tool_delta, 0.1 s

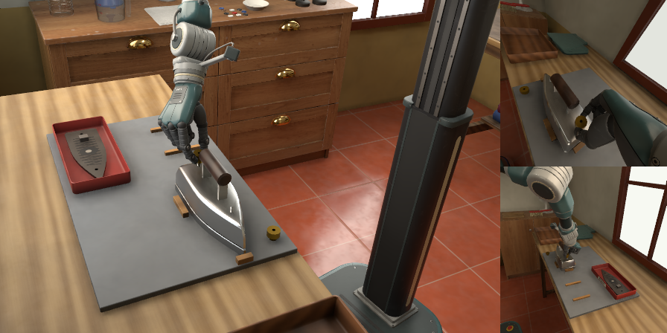R -75 567 888, 31 94 -14, -50 3 -87, 10, tips 15 30 124, 16 64 125, 6 45 62, -10 43 56, -22 42 51. Base. Camera 669, 3 55 83, 100 -5 0

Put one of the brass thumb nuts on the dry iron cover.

R499500502500500500490t501513496i502488496m500499501r500500500l501499501 B500500500
